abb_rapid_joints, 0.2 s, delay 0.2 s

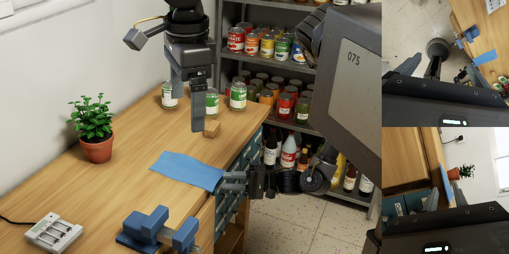R joints -39 18 -19 80 58 33 -47, 217 -440 883, 94 -34 0, 0 0 100, 35. L joints 151 -13 -131 90 -26 58 -154, 453 -56 1392, 0 0 -100, 0 -100 0, 110. Torso joints 932. Camera 619 530 1723, -24 -82 -52, -96 29 -1
T_ROB_R: MoveAbsJ [-39.2,17.6,-18.7,80.0,58.4,33.1,-46.5], vmax, fine, tool0;
T_ROB_R: g_MoveTo 35.5;
T_ROB_L: MoveAbsJ [150.7,-13.4,-131.3,89.8,-26.4,58.3,-154.2], vmax, fine, tool0;
T_ROB_L: g_MoveTo 110.0;
Set_torso [932.2];

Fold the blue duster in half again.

T_ROB_R: MoveAbsJ [-36.7,18.9,-18.5,79.9,56.9,30.9,-47.3], vmax, fine, tool0;
T_ROB_R: g_MoveTo 15.8;
T_ROB_L: MoveAbsJ [150.8,-13.3,-131.2,89.9,-26.4,58.3,-154.2], vmax, fine, tool0;
